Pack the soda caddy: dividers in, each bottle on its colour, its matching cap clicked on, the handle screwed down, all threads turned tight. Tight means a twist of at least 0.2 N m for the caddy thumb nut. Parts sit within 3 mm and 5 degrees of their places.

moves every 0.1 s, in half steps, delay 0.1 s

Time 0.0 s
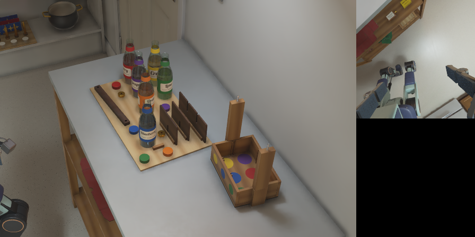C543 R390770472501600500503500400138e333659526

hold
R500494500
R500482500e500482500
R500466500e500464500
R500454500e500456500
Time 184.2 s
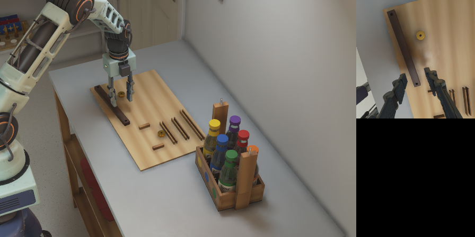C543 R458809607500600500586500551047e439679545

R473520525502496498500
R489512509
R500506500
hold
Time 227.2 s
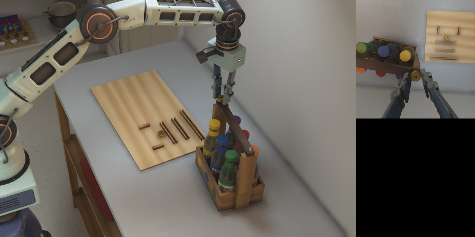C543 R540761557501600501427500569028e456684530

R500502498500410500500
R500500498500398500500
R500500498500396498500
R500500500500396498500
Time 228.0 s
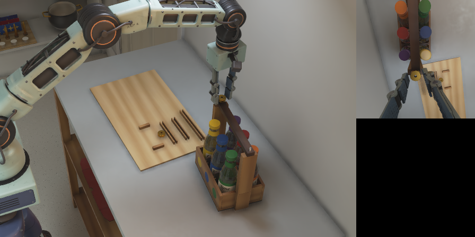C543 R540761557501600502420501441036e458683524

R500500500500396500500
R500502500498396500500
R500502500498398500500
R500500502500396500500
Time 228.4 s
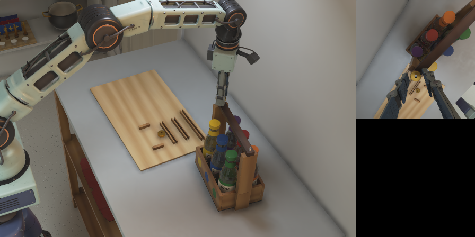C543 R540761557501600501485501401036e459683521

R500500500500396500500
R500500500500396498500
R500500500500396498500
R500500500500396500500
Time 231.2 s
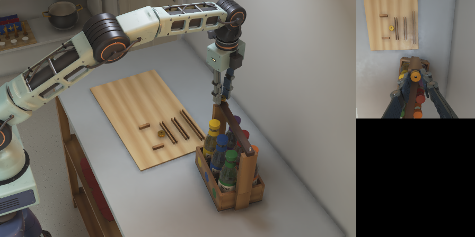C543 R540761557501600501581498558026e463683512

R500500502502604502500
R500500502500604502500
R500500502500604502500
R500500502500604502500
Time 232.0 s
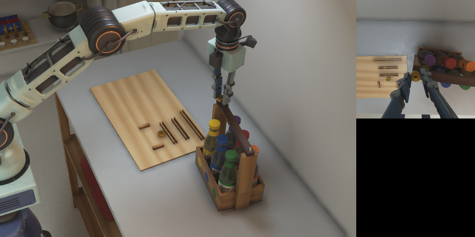C543 R540761557501600501559500419026e461682518

R498500502502604502500
R498500502502604502500
R498500502502606500500
R498500502502604500500
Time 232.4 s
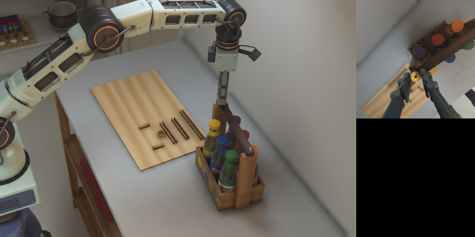C543 R540761557501600501485501401026e460683521

R498500502502602500500
R498500502502604500500
R498500502502604500500
R498500502502604500500
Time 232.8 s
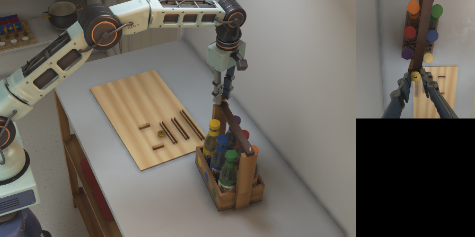C543 R540761557501600501420501440026e458683524

R500500502502604500500
R500500502502604500500
R500500502502604500500
R500500502502602500500
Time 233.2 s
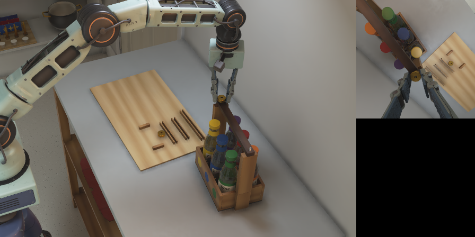C543 R540761557501600501401501515026e457684527

R500500502500598500500
R500500502500562502500
hold
hold
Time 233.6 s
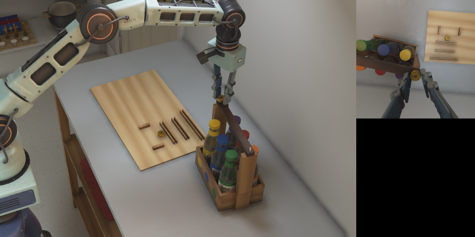C543 R541761557501600501429500571026e456685530

R498500500500502500500
hold
R498500500500498500510
R498500500500486500500
R498500500500468500500
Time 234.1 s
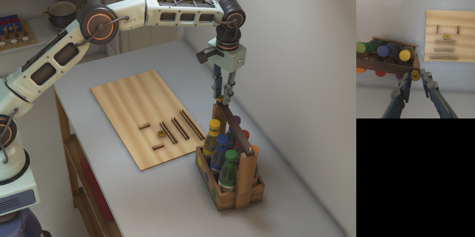C543 R540761557501600501429500570028e456685530

R500500498500438500500
R500500498500412500500
R500500498500402498500
R500500500500398498500
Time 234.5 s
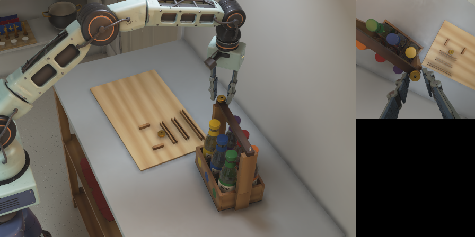C543 R540761557501600502404500526035e457684528

R500500500498398500500
R500500500498398500500
R500500500500398500500
R500498498500398498500
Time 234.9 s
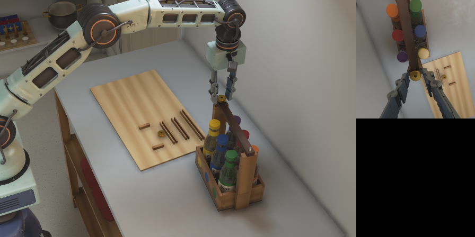C543 R540761557501600501412501452035e458683525

R500500500500400498500
R500502500500398500500
R500502500500398500500
R500500500500400500500
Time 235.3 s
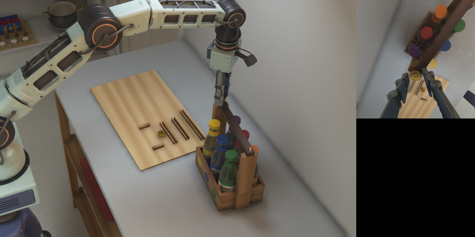C543 R540761557501600502470502405035e459683522

R500498500500400500500
R500500500498404498500
R500502500500442498500
R500500502500480500500
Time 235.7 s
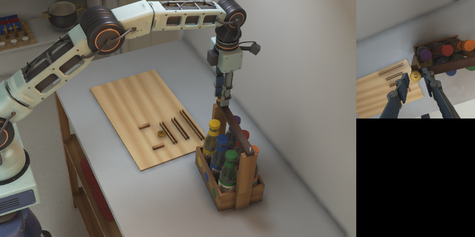C543 R540761557501600501539501408035e460682519

R500500500
hold
R500500500500502500465
R500500500500504500500
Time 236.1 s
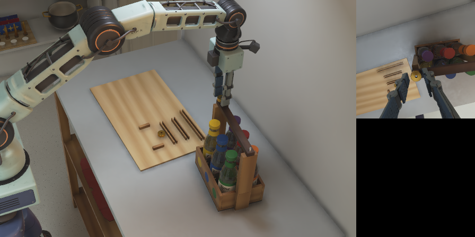C543 R540761557501600501542501409035e461683519

R500500500500512500500
R500500502500538500500
R500500502500564500500
R498500502502574500500
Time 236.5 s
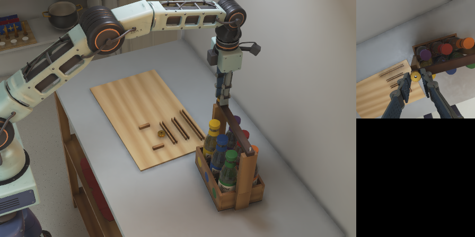C543 R541761557501600501523501403026e460683519

R498500502502572500500
R500500502500546502500
hold
hold
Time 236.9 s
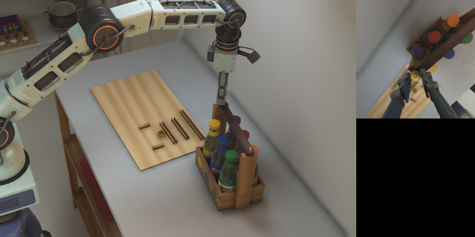C543 R540761557500600501483501401025e460683521

hold
R500500502502502498515
hold
R500500500500500500500
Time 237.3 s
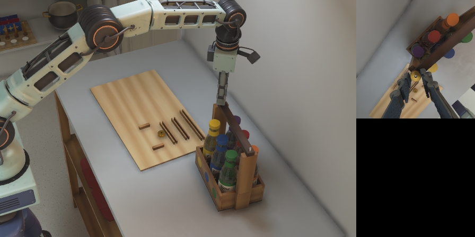C543 R540761557501600502482502402030e460683521

hold
R500490500
R496472500500498500500
R482474502500494502500
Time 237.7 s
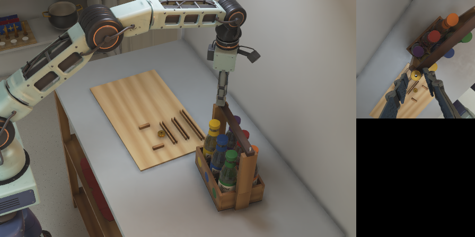C543 R540760557501600501482502402040e459683521

R459496505498490502500
R442524511498484500500
R433550518500478500500
R439568523500476500500
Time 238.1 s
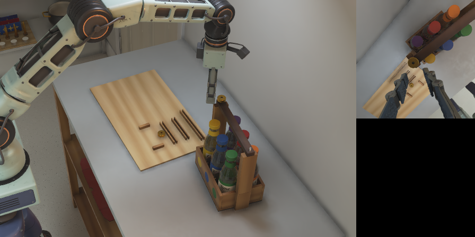C543 R531761559500600501492501400040e454675521

R446580528500476500500
R450582530500476500500
R448582530500474502500
R448580530500474502500
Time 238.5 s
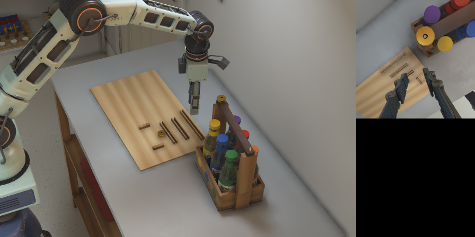C543 R519778565500600501511501401040e450672523

R448580532500476500500
R446580534500478500500
R444580533500478500500
R446576534500478500500
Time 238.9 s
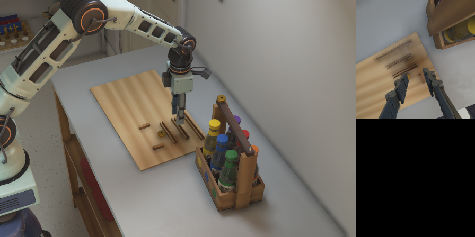C543 R507796572500600500528500404040e450675528

R448572534500478500500
R456560529500482500500
R467546520500490500500
R480530512
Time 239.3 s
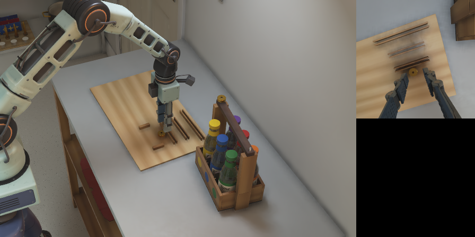C543 R497811579500600500542500409040e450680534

R491516505
R498508502
hold
hold
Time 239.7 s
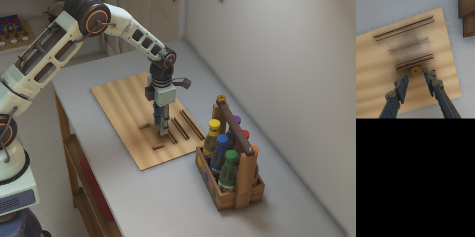C543 R495814580500600500542500409040e450682537

hold
R502512500502500500500
R504524500
R502526498
R500518500
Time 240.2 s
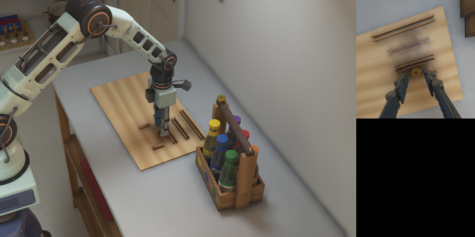C543 R495817580500600501542501409040e451684537

R500514500
R500514500
R500510500
R500506500
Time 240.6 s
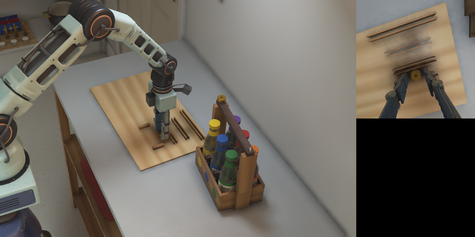C543 R495820580500600501542501409040e452686538

R500502500
hold
hold
R500500500500500500460
hold
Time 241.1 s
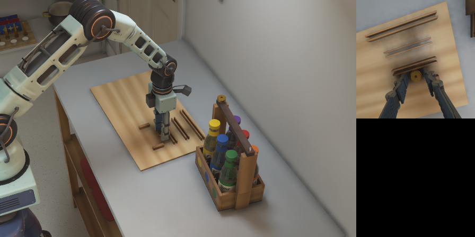C543 R495821580500600501542501409040e452687538

hold
hold
hold
hold
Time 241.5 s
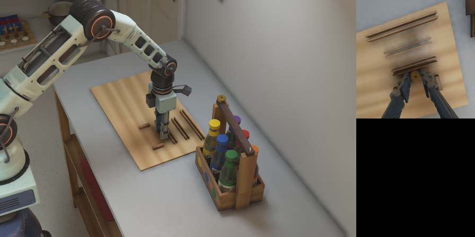C543 R495821580500600501542501409026e452687538

R500488498500498500500
R502468496
R510450485500492500500
R522444464500480500500
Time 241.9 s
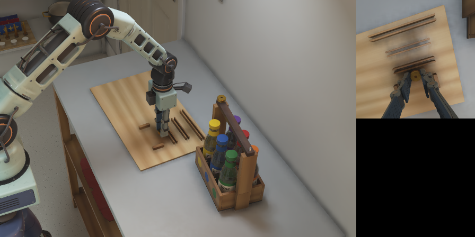C543 R496817579500600501544501410025e451685537

R535440446500472502500
R540436436500466502500
R543434431500464502500
R541434428500466500500
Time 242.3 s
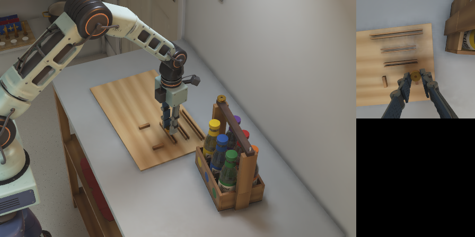C543 R503803567499600501563501422025e452677526

R543434431500466500500
R545434429498466500500
R545436431498466500500
R547436431500466500500
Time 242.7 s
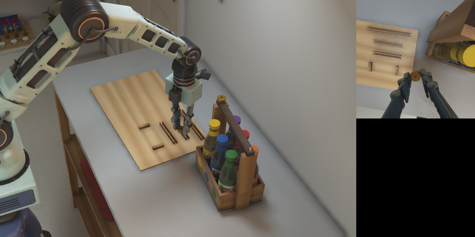C543 R513789551500600500580500441025e452670513

R547436431500466502500
R551438432500466500500
R550440434500466500500
R552440434500466500500
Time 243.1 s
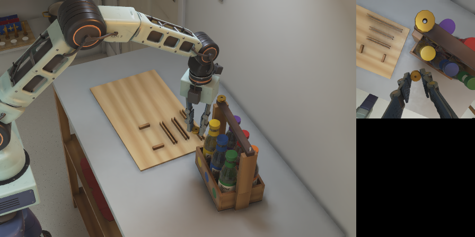C543 R523775536500600500593500463025e452667502

R556442436498466500500
R560444435498466500500
R564448437500466500500
R566454439500466500500
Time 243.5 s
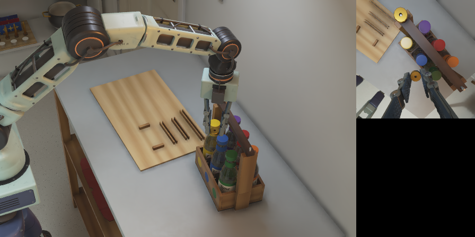C543 R536762522500600500599500488025e455669495

R569468444500466500500
R575478449500468498500
R570490454500474498500
R554498466500484498500
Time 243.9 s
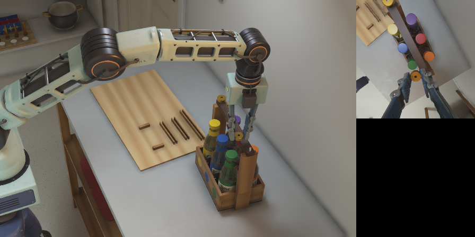C543 R551755510499600500599501513025e464679490

R535502480
R515504492
R504504498498500500500
R500504500
